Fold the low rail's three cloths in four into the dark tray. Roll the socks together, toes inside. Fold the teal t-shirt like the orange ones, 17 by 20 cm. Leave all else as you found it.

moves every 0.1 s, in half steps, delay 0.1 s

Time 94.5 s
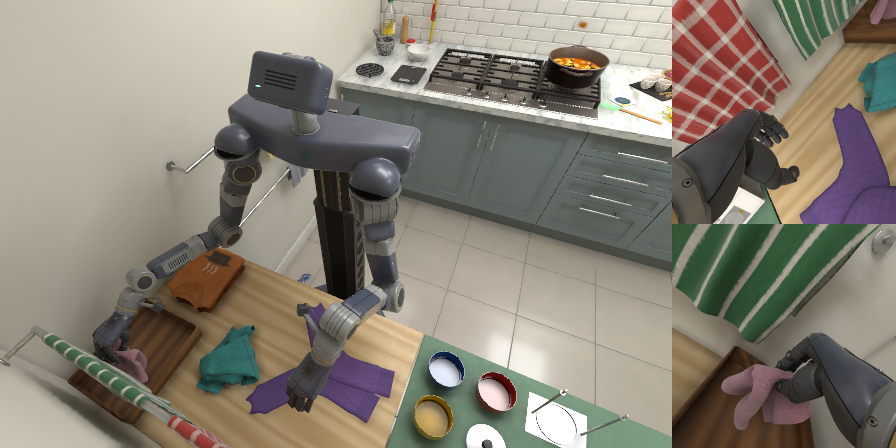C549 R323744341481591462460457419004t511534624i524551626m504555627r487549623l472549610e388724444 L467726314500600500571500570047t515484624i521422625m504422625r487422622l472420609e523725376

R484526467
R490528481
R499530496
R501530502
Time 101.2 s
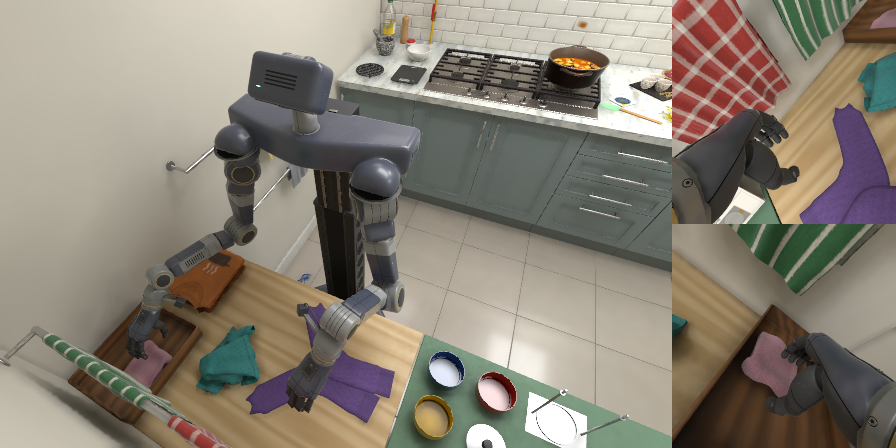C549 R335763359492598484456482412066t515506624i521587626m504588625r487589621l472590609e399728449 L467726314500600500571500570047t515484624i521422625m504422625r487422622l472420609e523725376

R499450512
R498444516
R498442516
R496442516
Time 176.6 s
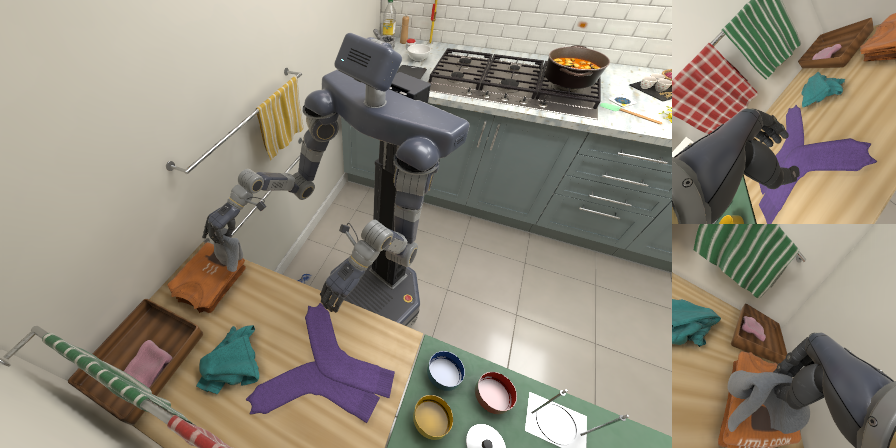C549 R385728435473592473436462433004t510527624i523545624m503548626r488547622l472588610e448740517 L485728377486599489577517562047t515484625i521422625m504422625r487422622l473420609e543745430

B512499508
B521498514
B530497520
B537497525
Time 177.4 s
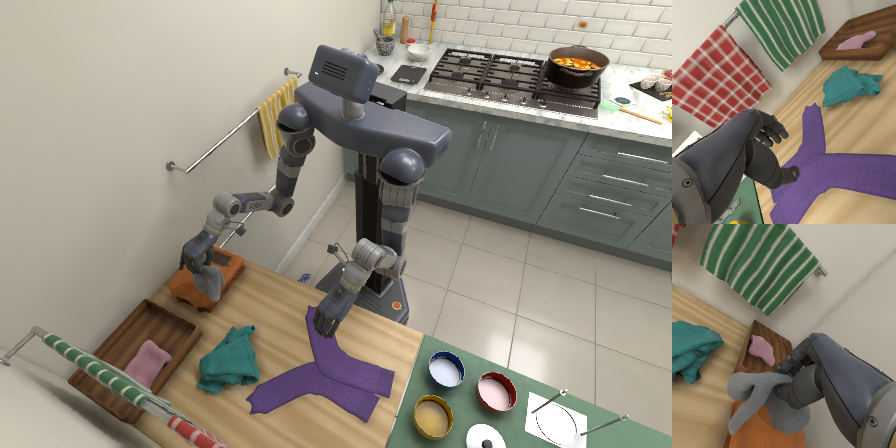C549 R373728400477592469445462426005t510527624i523546624m503548626r488547622l472588610e428740493 L479728356488599488568517571047t515484625i521422625m504422625r487422622l473420609e532745417

B556496538
Rt506522493 B556497538
B555497537
B552497535
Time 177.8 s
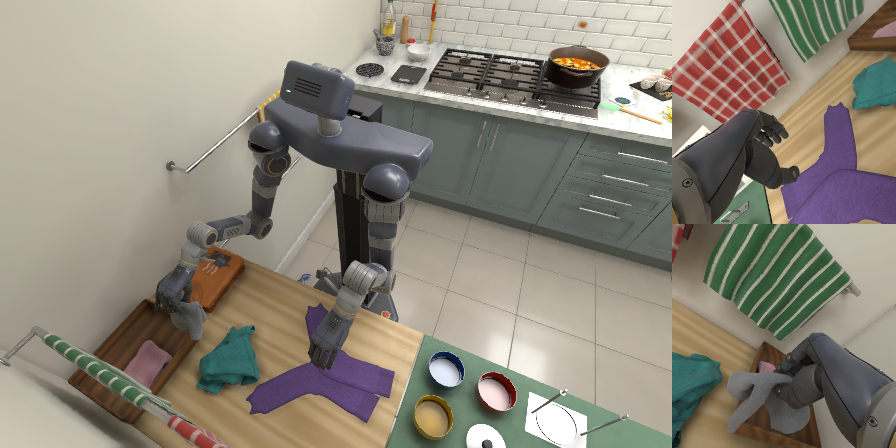C549 R366728367481592467454462420005t511527624i523546624m503548626r488547622l472588610e410740465 L477728335490599486559517579047t515484625i521422625m504422625r487422622l473420609e522745402

B547496532
B541497528
B534497524
B527498519
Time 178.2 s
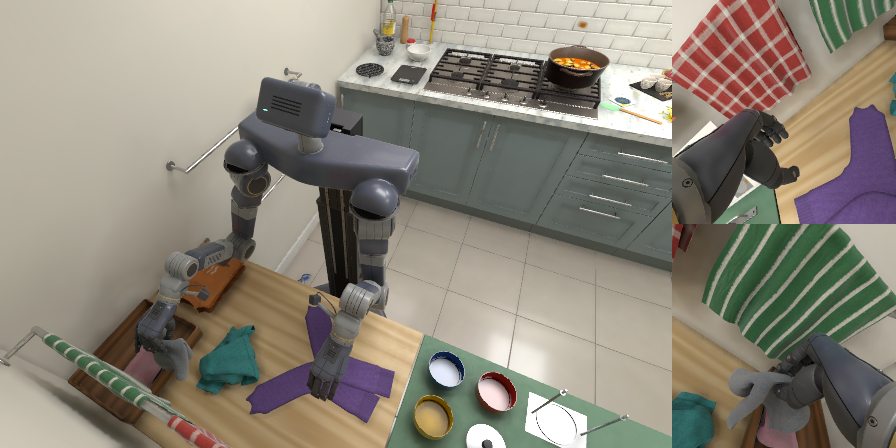C549 R363728339484593465462462416005t511528624i523546624m503548626r488547622l472588610e397740440 L477728318491599486552517584047t515484625i521422625m504422625r487422622l473420609e515745389

B518498513
B509499506
hold
hold
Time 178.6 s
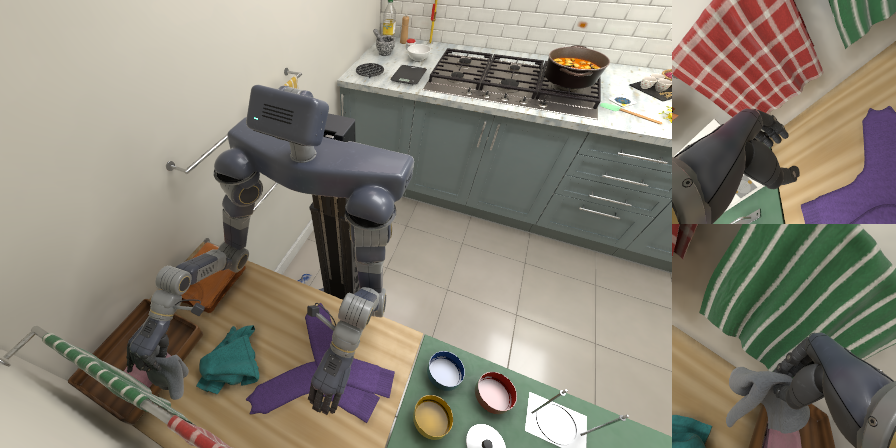C549 R363728329485593465465462414005t511528624i523546624m503548626r488547622l472588610e393740429 L477728312491599485549517586047t515484625i521422625m504422625r487422622l473420609e512745383

hold
hold
hold
R500500500 L500500500
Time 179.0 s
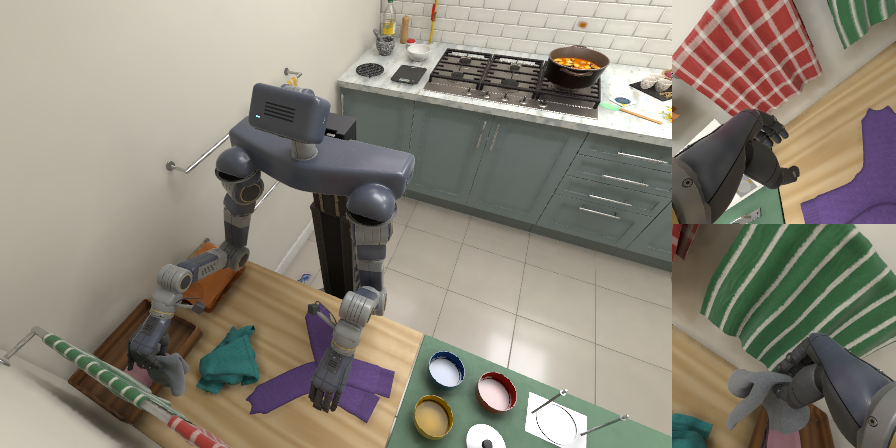C549 R364728330485592465465462415005t511528624i523546624m503548626r488547622l472588610e393740429 L478728313491599485549517586047t515484625i521422625m504422625r487422622l473420609e512745383

hold
hold
hold
hold
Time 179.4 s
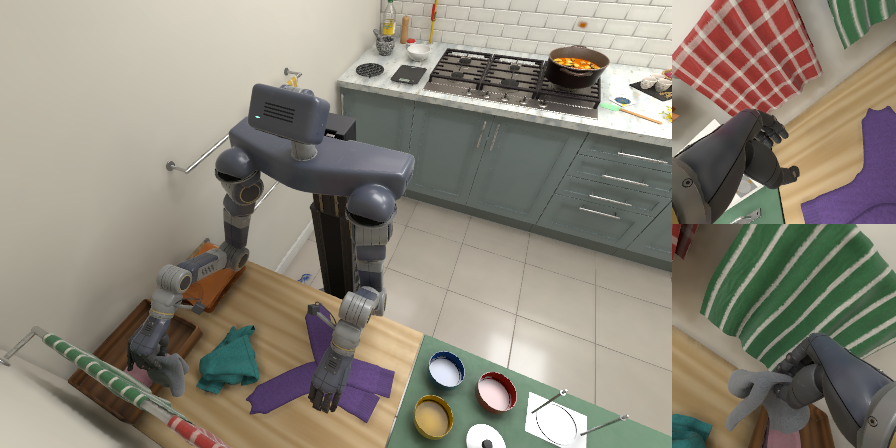C549 R364728330485592465465462415005t511528624i523546624m503548626r488547622l472588610e393740429 L478728313491599485549517586047t515484625i521422625m504422625r487422622l473420609e512745383

R473502516
R445504531498502500500
R435504537
R435504537498502501500
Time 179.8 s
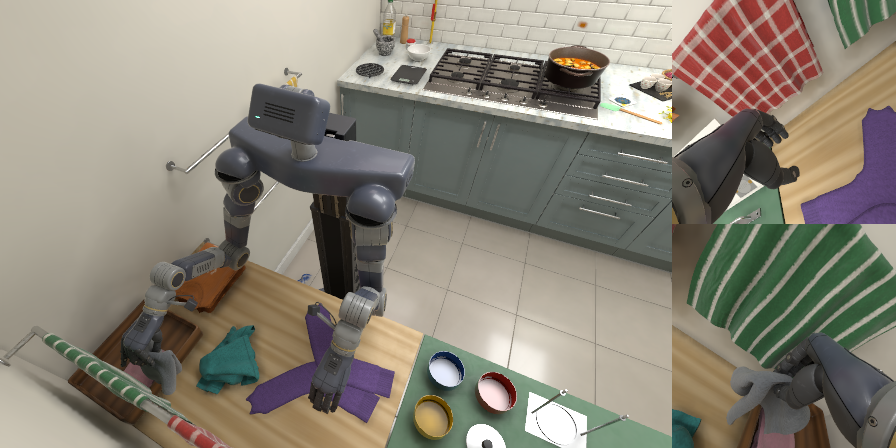C549 R356729334485592464464461415005t511528624i523546624m503548626r488547622l472588610e392741431 L478728313491599485549517586047t515484625i521422625m504422625r487422622l473420609e512745383

R435502535498504501500
R435504535
R437504536500502502500
R437504536500504502500
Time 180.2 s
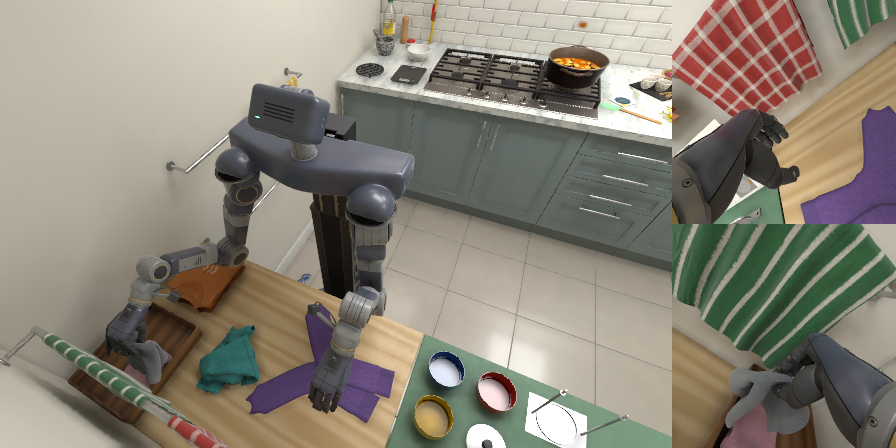C549 R341730341484592464463460416005t511528624i523546624m503548626r488547622l472588610e391741434 L478728313491599485549517586047t515484625i521422625m504422625r487422622l473420609e512745383

R435504535498504501500
R435504535
R438504534
R438504534498502501500
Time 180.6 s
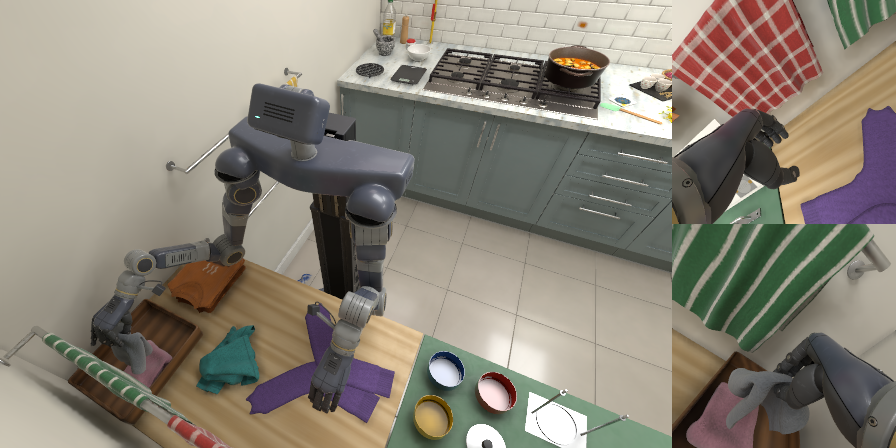C549 R326731349483591463461459417005t511528624i523546624m503548626r488547622l472588610e388740436 L478728313491599485549517586047t515484625i521422625m504422625r487422622l473420609e512745383

R437504536498504501500
R442502535
R466500520e482490508
R490500508e492496506
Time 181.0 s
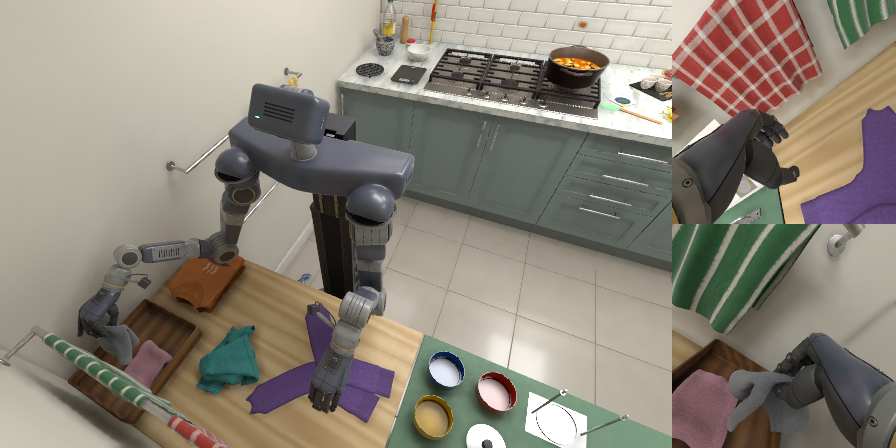C549 R313732356482591462460458418005t511528624i523546624m503549626r488547622l472588610e383737437 L477728313491599485549517586047t515484625i521422625m504422625r487422622l473420609e512745383

Re498500501
hold
hold
hold
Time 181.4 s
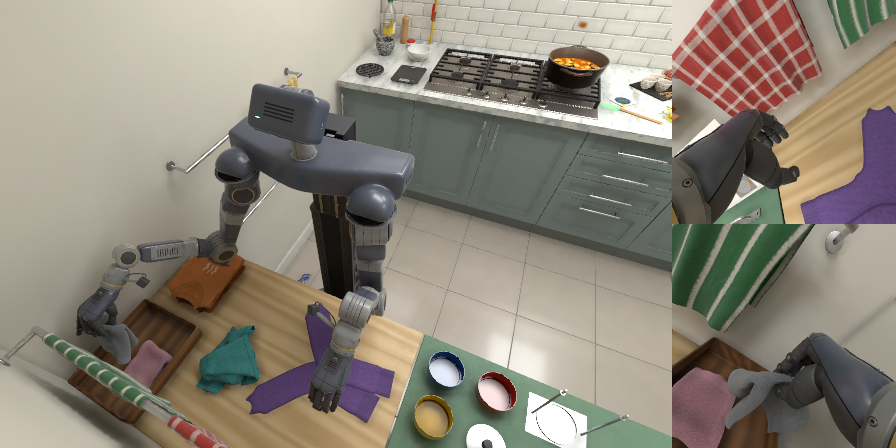C549 R312733356482591462460458418005t511528624i523546624m503549626r488547622l472588610e382737438 L478728313491599485549517586047t515484625i521422625m504422625r487422622l473420609e512745383

R504498501
R504498499
hold
hold
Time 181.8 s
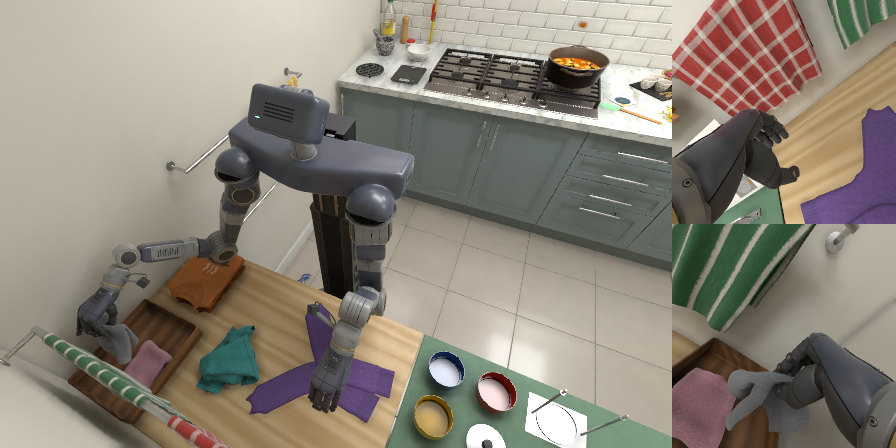C549 R313733356482591462460458418005t511528624i523546624m503549626r488547622l472588610e382737438 L477728313491599485549517586047t515484625i521422625m504422625r487422622l473420609e512745383

hold
hold
hold
R488510489
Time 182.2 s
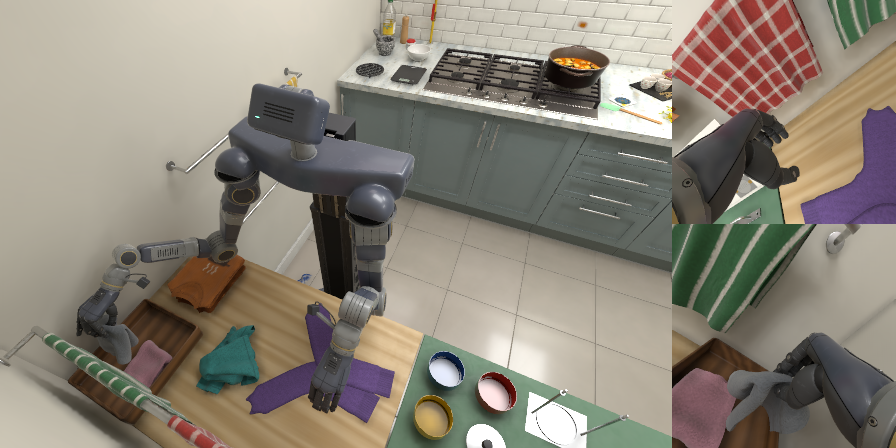C549 R313733356482591462460458418005t511528624i523546624m503549626r488547622l472588610e382737438 L477728313491599485549517586047t515484625i521422625m504422625r487422622l473420609e512745383

R475522475498500501500
R471526470
R471526470498502501500
R471526470
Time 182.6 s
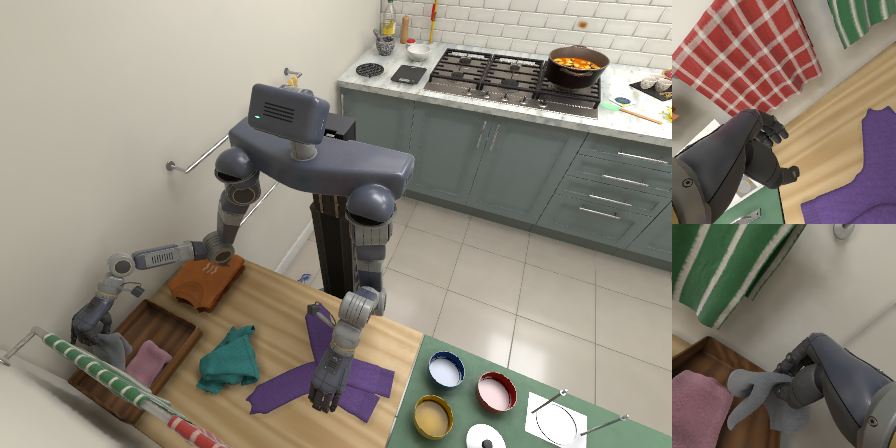C549 R307738350481590462460457419005t511528624i523546624m503549626r488547622l472588610e380736436 L477728313491599485549517586047t515484625i521422625m504422625r487422622l473420609e512745383

R471526470498500501500
R471526470498500501500
R471526470
R472526470498500501500
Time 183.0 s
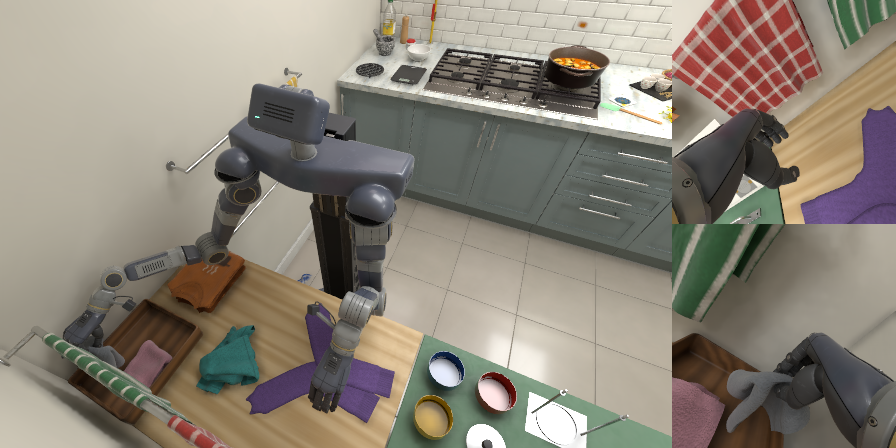C549 R300744343481590461460456419005t511528624i523546624m503549626r488547622l472588610e376733432 L477728313491599485549517586047t515484625i521422625m504422625r487422622l473420609e512745383

R474526473
R484526481498502501500
R495528495
R502530500
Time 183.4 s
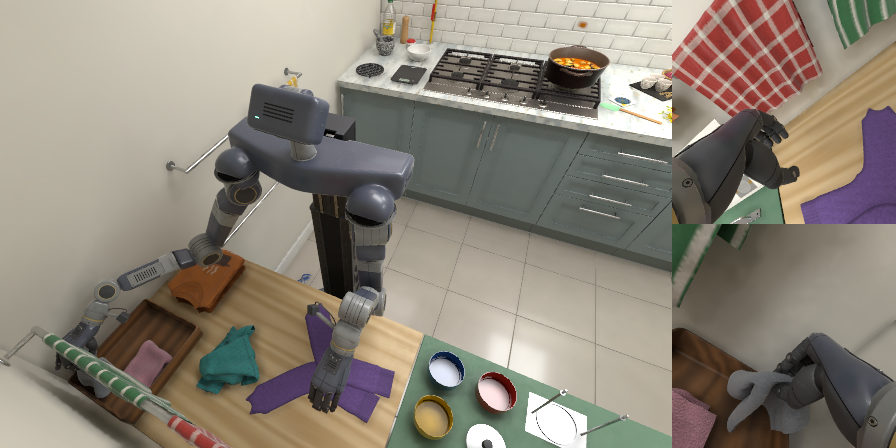C549 R295751337480589459460455420005t511528624i523546624m503549626r488547622l472588610e373729428 L477728313491599485549517586047t515484625i521422625m504422625r487422622l473420609e512745383

R504528501
R506526508
R510520517
R511518523502500500500
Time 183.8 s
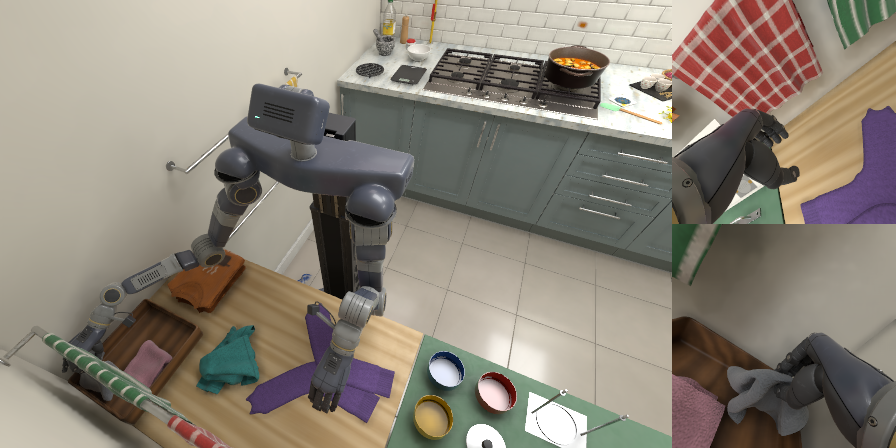C549 R296757338480589459460455420004t511528624i523546624m503549626r488547622l472588610e374730428 L477728313491599485549517586047t515484625i521422625m504422625r487422622l473420609e512745383

R513518522
R513520520502500499500
R511518521
R511520521
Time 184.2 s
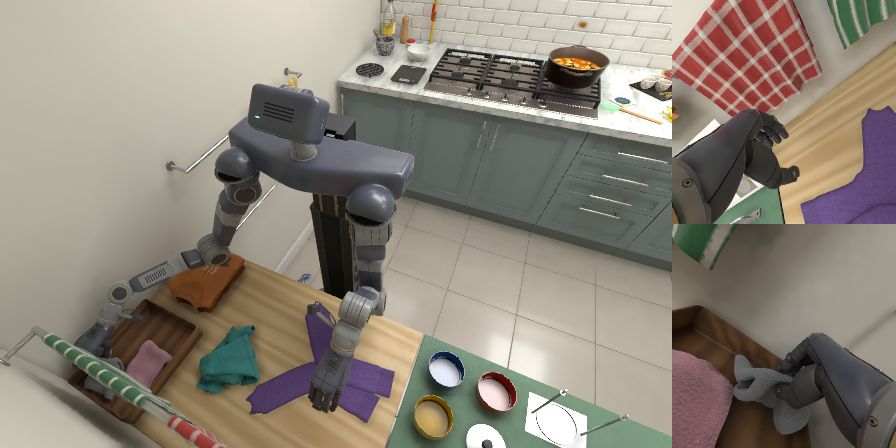C549 R298762343480590461460456420005t511528624i523546624m503549626r488547622l472588610e377733431 L477728313491599485549517586047t515484625i521422625m504422625r487422622l473420609e512745383

R511520521502498499500
R512518519
R512516519
R512514519502500499500
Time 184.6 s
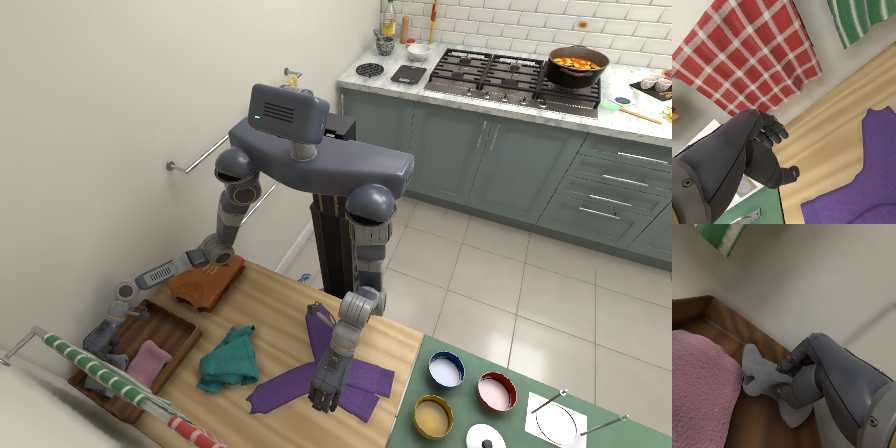C549 R300766347481590462460457419005t511528624i523546624m503549626r488547622l472588610e380735433 L477728313491599485549517586047t515484625i521422625m504422625r487422622l473420609e512745383

R512510519
R510508517502500499500
R510508519502502499500
R510508519504500499500
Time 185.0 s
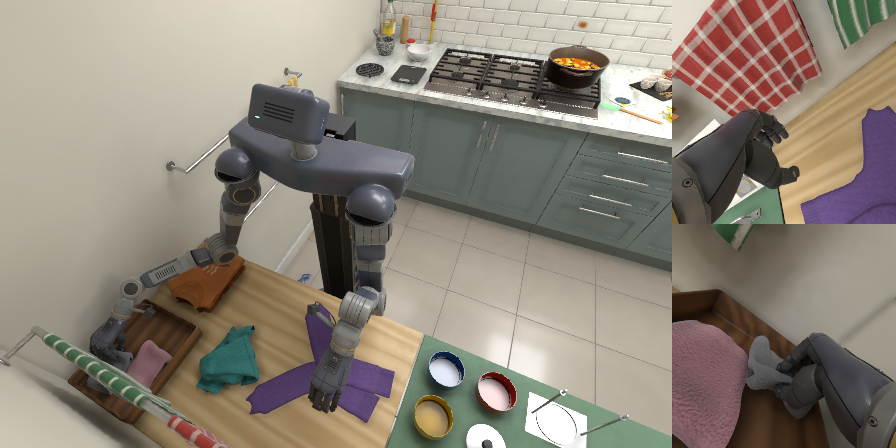C549 R302769351482591463459459418005t511528624i523546624m503549626r488547622l472588610e383737435 L477728313491599485549517586047t515484625i521422625m504422625r487422622l473420609e512745383

R510508517504500499500
R512508518502500499500
R510508517502500499500
R505504512502500499500
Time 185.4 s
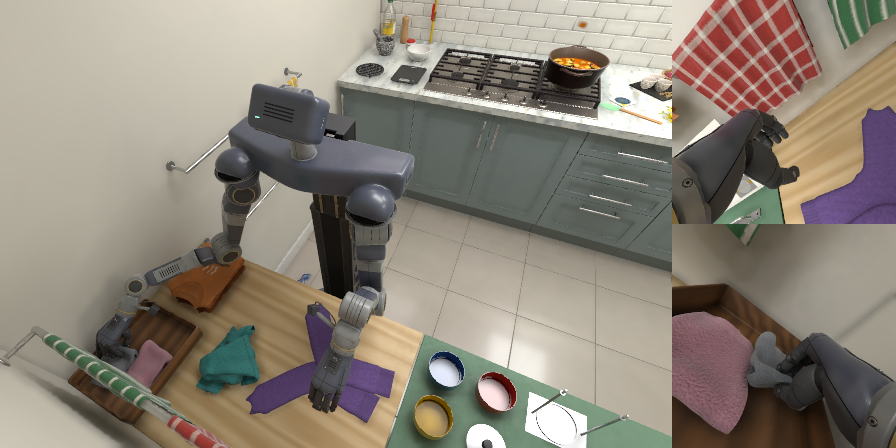C549 R304771355483592466459462417005t511528624i523546624m503548626r488547622l472588610e386739437 L477728313491599485549517586047t515484625i521422625m504422625r487422622l473420609e512745383

hold
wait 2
Rt505519495i498494497m501496497r499503500
R501496502502500499500t504503499i499510502m500511500r498516502l500502499
R503496503505500497500t504485501i501531503m500529502r498534502
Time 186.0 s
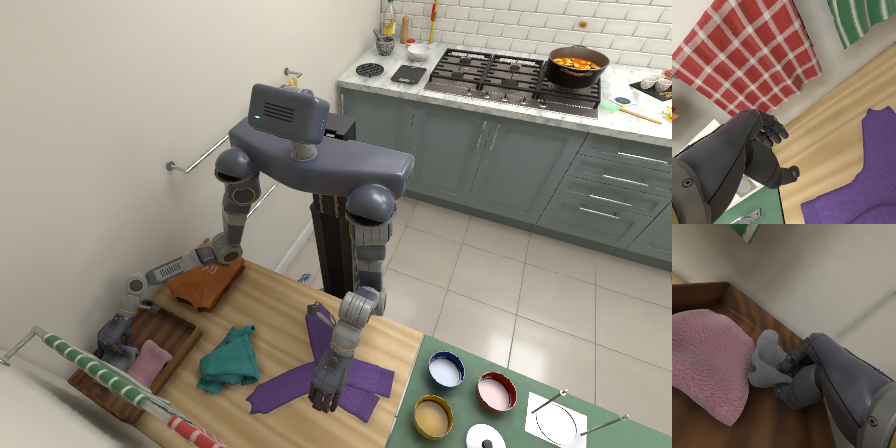C549 R304772356484593466459463417005t511528624i523546624m503549626r488548622l472588610e386739437 L477728313491599485549517586047t515484625i521422625m504422625r487422622l473420609e512745383

R501496502505500497500t503478501i501536501m500535500r500534500
R502494500504500499500t501478500i498526499m502526498r499523498l501501500
R502494500504500499500t500490500i497515498m501513498r501509498l501501500
R501494502504500499500i498506499r501504499l500503499
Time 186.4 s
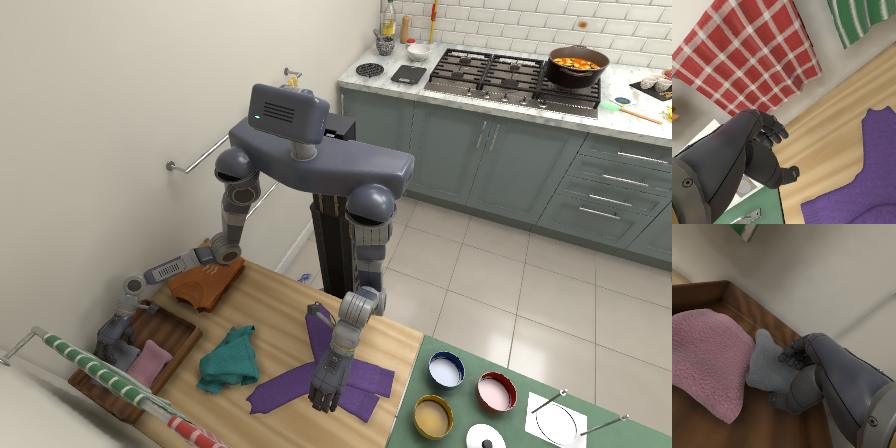C549 R305771357485594470458466416058t515509625i523581626m503583626r486584623l473587610e385739437 L477728313491599485549517586047t515484625i521422625m504422625r487422622l473420609e512745383

R501494502502500499500
R501496502502500499500
R503496503505500497500
R503496503505500497500
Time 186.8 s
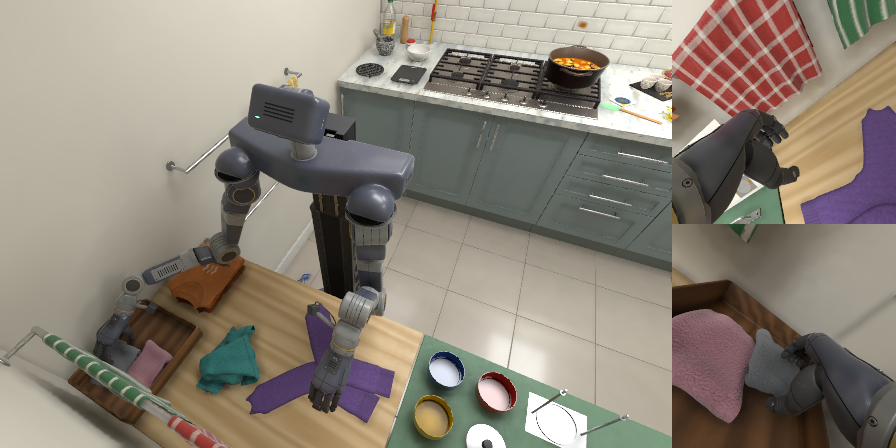C549 R305771357486595472458469415067t515506625i521587625m504588626r487588622l473588610e384738437 L477728313491599485549517586047t515484625i521422625m504422625r487422622l473420609e512745383

R501496502504500499500
R501496502504500499500
R502494500502500499500
R502494500502500499500
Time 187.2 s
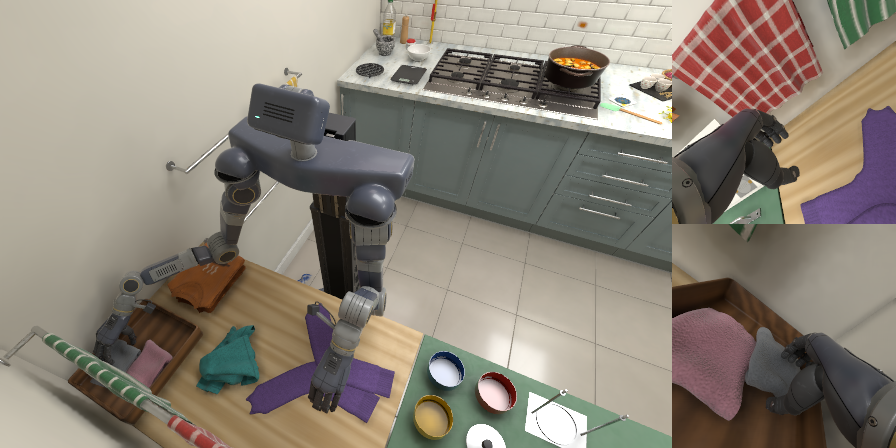C549 R305770358488596476457473414067t515506625i521587625m504588626r487588622l473588610e383738436 L477728313491599485549517586047t515484625i521422625m504422625r487422622l473420609e512745383

R503494503505500497500
R503486505505500497500
R503476505504500499500e486494505
R505472505505500497500
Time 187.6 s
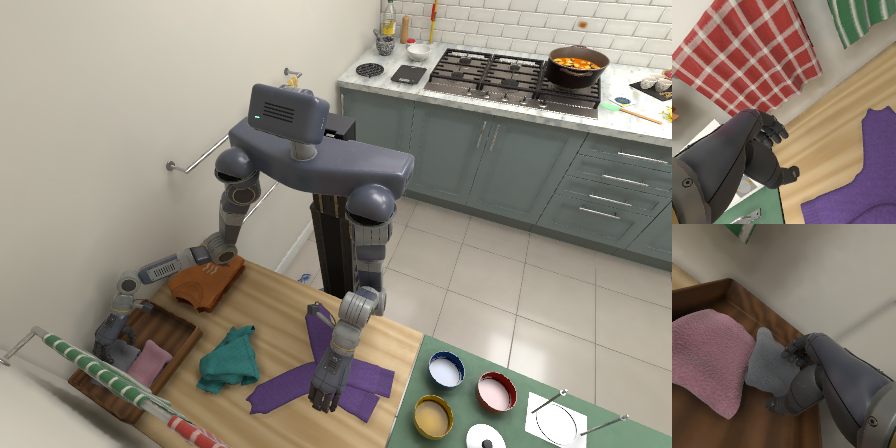C549 R305769358490597479457477413067t515506625i521587625m504588626r487588622l473588610e382737436 L477728313491599485549517586047t515484625i521422625m504422625r487422622l473420609e512745383

R504472507505500497500
R504472507507500498500
R505470505507500498500
R507460506505500497500
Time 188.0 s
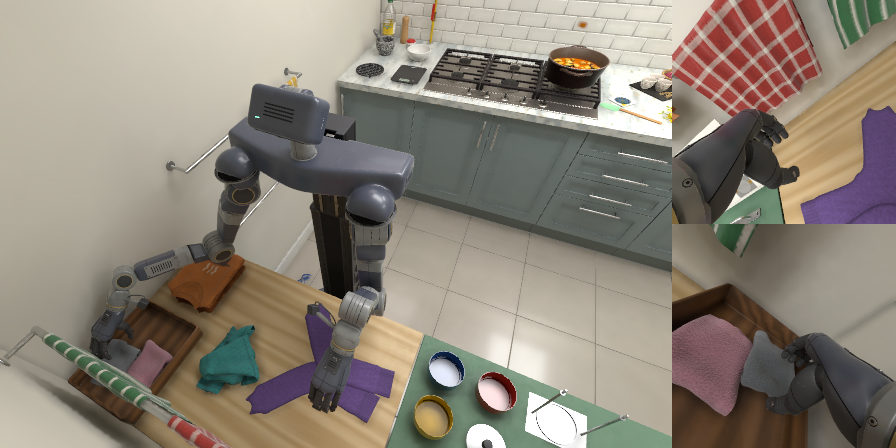C549 R306763359491598483456481412067t515506625i521587625m504588626r487588622l473588610e379736437 L477728313491599485549517586047t515484625i521422625m504422625r487422622l473420609e512745383

R508446508
R508442510502500499500
R508442510505500497500
R508442510505500497500
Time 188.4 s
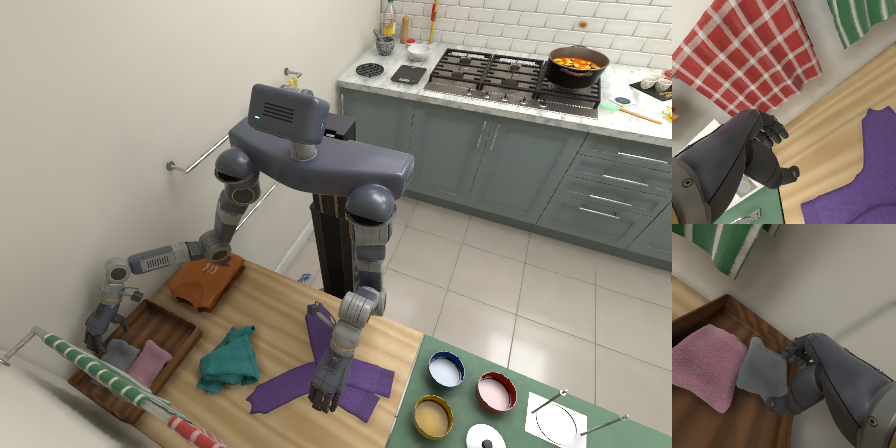C549 R307753361493599486456484412067t515506625i521587625m504588626r487588622l473588610e377734436 L477728313491599485549517586047t515484625i521422625m504422625r487422622l473420609e512745383

R508442508505498497500
R508442508
R510448509502500499500
R507468506502500499500
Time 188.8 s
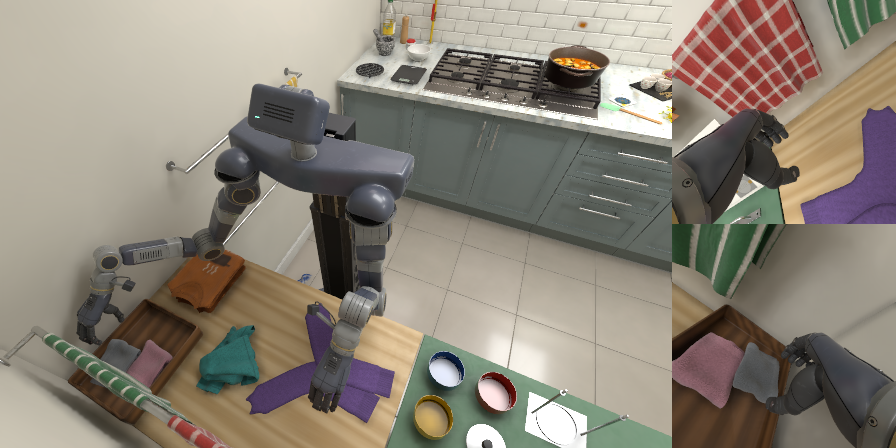C549 R309740363495599489456488411067t515506625i521587625m504588626r487588622l473588610e372730435 L477728313491599485549517586047t515484625i521422625m504422625r487422622l473420609e512745383

R503488503
hold
hold
R539496500498500501500t500502500i500496500m500496500r500496500l499499500 L497500505498500501500t500503500i500498500m500497500r500498500l500497500
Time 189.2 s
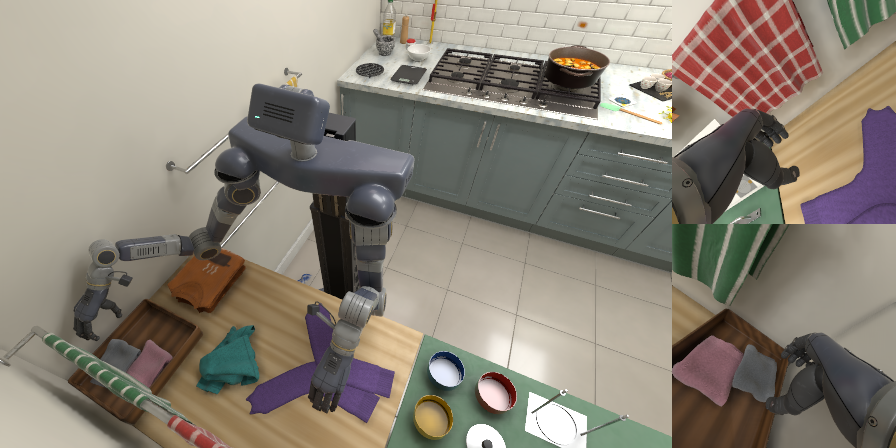C549 R309736363495599490456489411067t515506625i521587625m504588626r487588622l473588610e370729435 L477728313491599485549517586047t515484625i521422625m504422625r487422622l473420609e512745383

R575494498495500503500t500503500i500495500m500495500l499498500 L491502510497498503500
R587492497495500503500i500495500m500495500r500496500l499499499 L489502512495498503500i500498500
R587492497495500503500t500503500i500496500m500496500r500496500l500502499 L489502510496498501500
R585494497493500502500 L489502510496498501500
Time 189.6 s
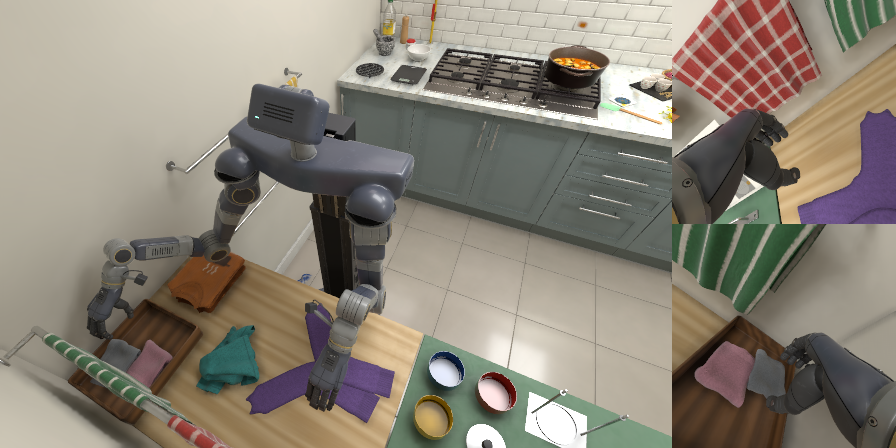C549 R322735363494599487456486411060t515508625i521583625m504583626r487584622l473583611e378735436 L475729314490598483548520586052t515487625i521420625m504420625r487420622l473417609e512745386

R586494495493500502500t500503500l499503498 L487502511495498503500
R585494497495500503500t500503500l499508498 L487502511495498503500
R585494499495500503500t500500499i500499500m500499500 L489502510497498503500
R585494497495500503500t501507499i500496499m500497499 L489504510497498503500
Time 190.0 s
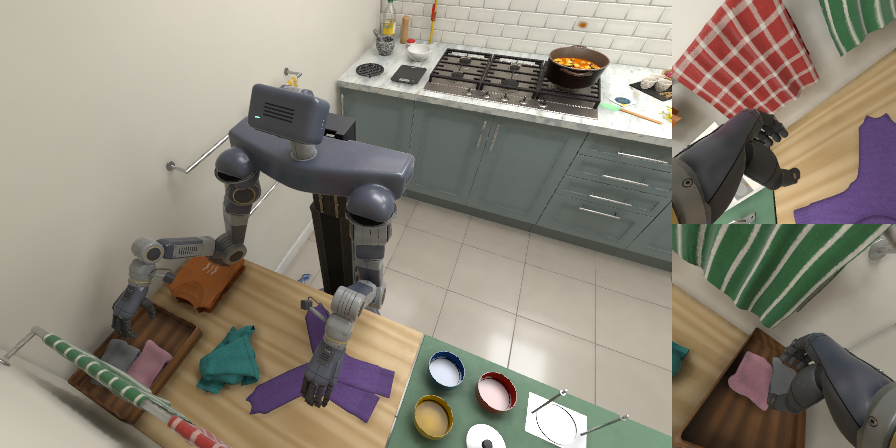C549 R341734362491598483456481412054t515511625i521580625m504581626r487581622l473584611e390741438 L472729316489597479546523586052t515487625i521420625m504420625r487420622l473417609e512746391

R585494497493500502500t500502500i500499500m500499500l500495500 L487502511496498501500
R585494497493500502500i500502500m500501500l500495500 L487502511496498501500
R585494497495500503500l499497500 L489502512495498503500
R585494497495498503500t500499500l500499500 L489502512495498503500
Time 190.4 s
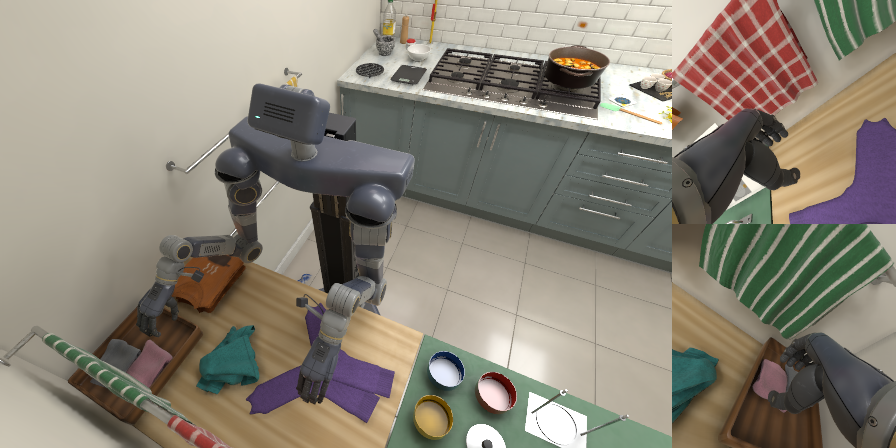C549 R359733361489597478457475413050t515514624i521579625m504580625r487581622l473584610e403745441 L469730318488597477544526586052t515487625i521420625m504420625r487420622l473417609e513746395

R585494499495498503500 L487502511495498503500
R583494498493500502500 L487502511
R577494497 L489502510498498501500
R548496498498500501500 L492502506
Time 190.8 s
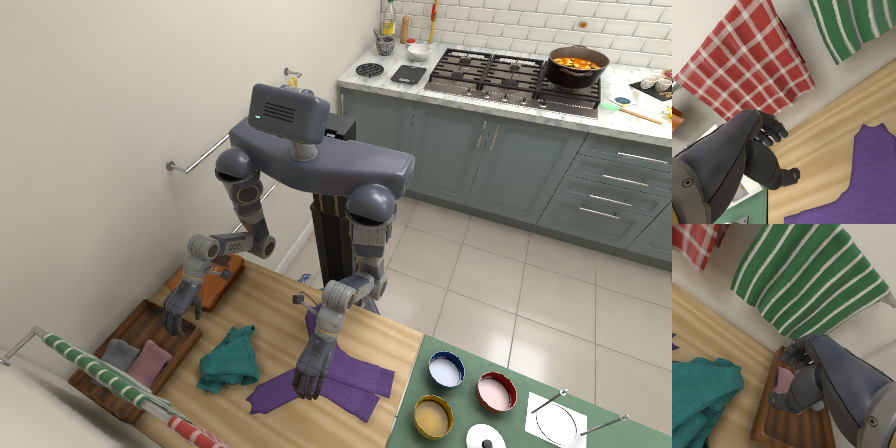C549 R378731360486595474458470414052t515513625i521581625m504581625r487581622l473584610e415746446 L466731320487596474543530585052t515487625i521420625m504420625r487420622l473417609e513746399

R516498500
hold
hold
hold
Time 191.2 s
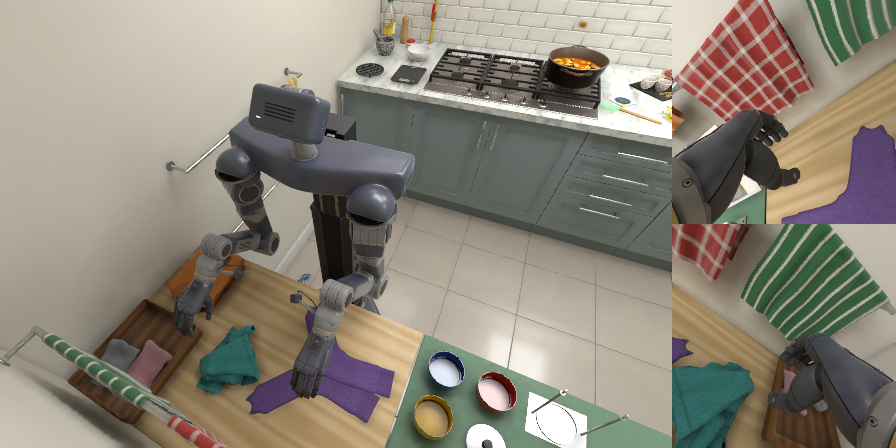C549 R384731360486595473458469415052t515513624i521581625m504581625r487581622l473583610e417746448 L465731321487595473542530586052t515487625i521420625m504420625r487420622l473417609e514746400

hold
R499500504
hold
R500500502
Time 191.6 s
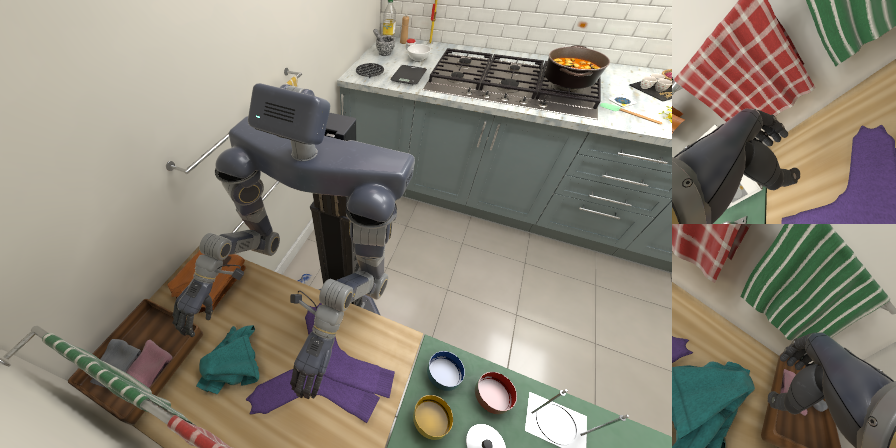C549 R384731360486595473458469415052t515513624i521581625m504581625r487581622l473583610e417746448 L465731320487595473542530586052t515487625i521420625m504420625r487420622l473417609e514746400

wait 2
B499500500
B494503500
B484508500
L505498505498500501500 B472513500
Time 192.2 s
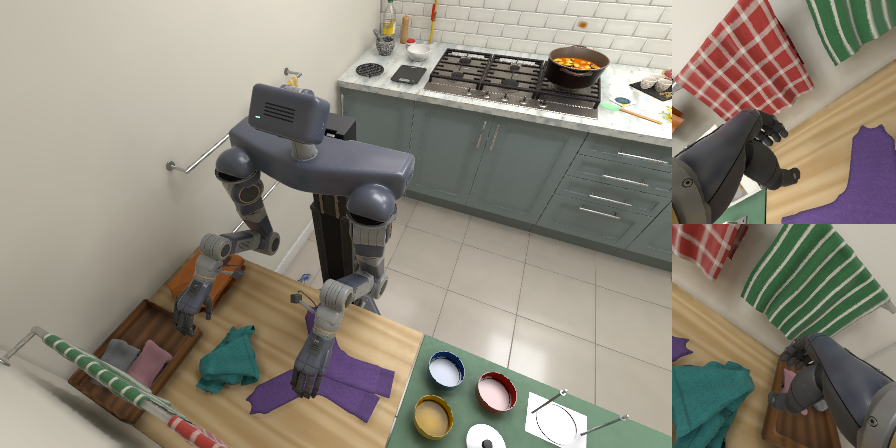C549 R384731360486595473458469415052t515513624i521581625m504581625r487581622l473583610e418746449 L465731321487595473542530586052t515487625i521420625m504420625r487420622l473417609e514746401

L511496507 B462517500
B454521501
B448524501
B444526500
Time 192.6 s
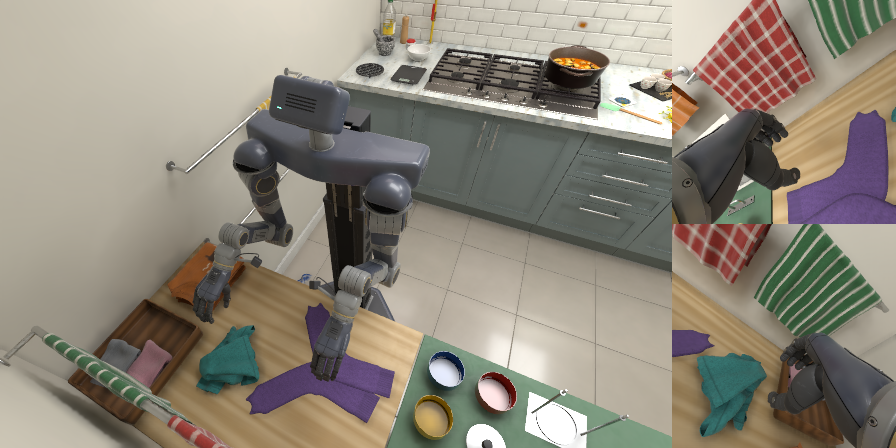C549 R398731372486595473458469415052t515513624i521581625m504581625r487581622l473583610e432746460 L480731332486595472542531585052t515487625i521420625m504420625r487420622l473417609e528746413

B444526500
B446525500
B449523501
B455521501
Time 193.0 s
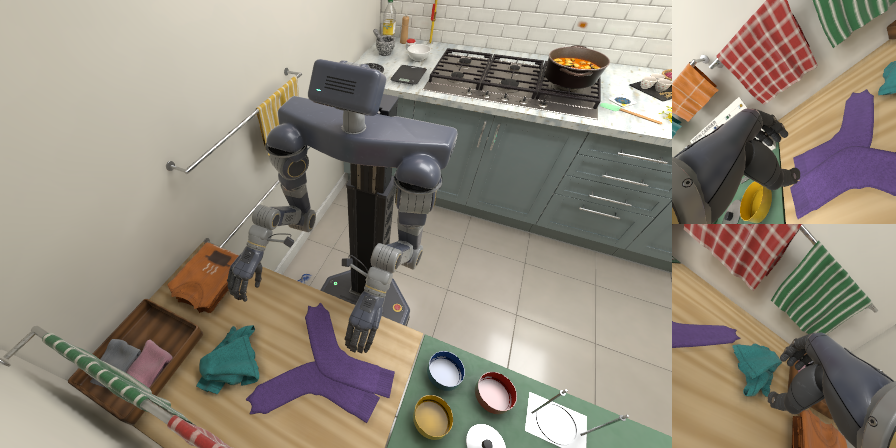C549 R420731389486595473458469415052t515513624i521581625m504581625r487581622l473583610e453746477 L501731349486595472542531585052t515487625i521420625m504420625r487420622l473417609e549746430

B464517500
B474512500
R495504497500500498500 B484507500
hold
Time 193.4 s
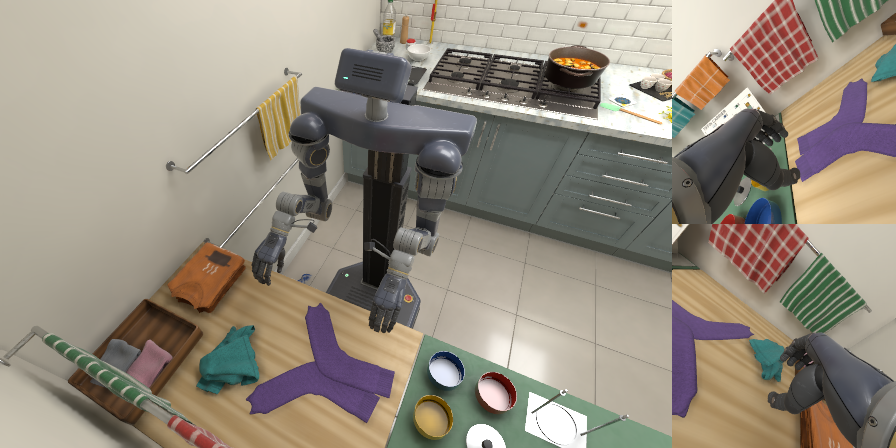C549 R435731401485595472458469415052t515513624i521581625m504581625r487581622l473583610e467746488 L516731361486595472541532585052t515487625i521420625m504420625r487420622l473417609e564746442

R494502499 B500500495
B501499489
B501499482
B500500476
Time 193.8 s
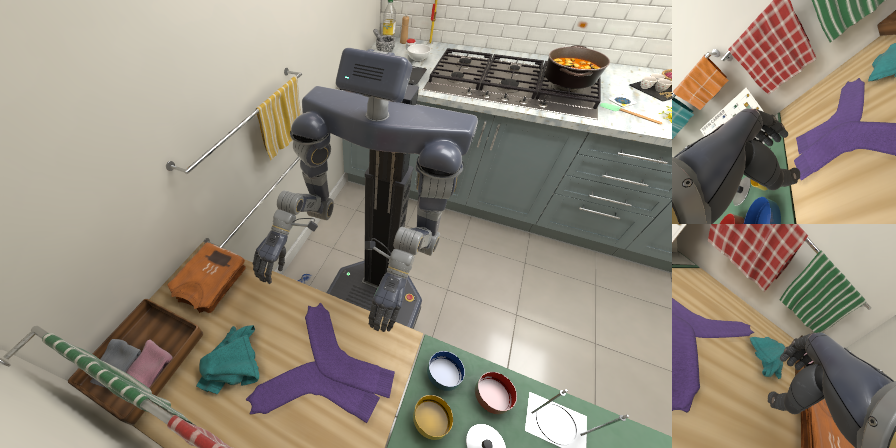C549 R434731402486595473457470415052t515513624i521581625m504581625r487581622l473583610e468746490 L514731362486595472543531585052t515487625i521420625m504420625r487420622l473417609e564746442

B500500469
B500499462
B501498456
B501498451
